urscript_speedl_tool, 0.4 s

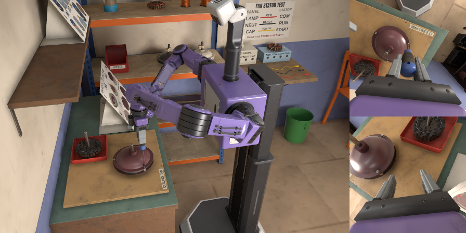R -217 903 1258, -47 71 -52, -74 0 68, 66. L -150 767 1008, -1 100 0, 32 0 -95, 33. Base. Camera 988, -1 55 84, 100 1 0

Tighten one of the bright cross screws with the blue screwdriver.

speedl(in_tool([0.000, 0.000, 0.000, 0.00, 0.00, 0.00]), a=5) # right
rq_move(76) # right
speedl(in_tool([-0.001, 0.002, -0.001, -0.03, 0.00, -2.17]), a=5) # left
rq_move(255) # left
set_base([0.000, 0.000, 0.000])
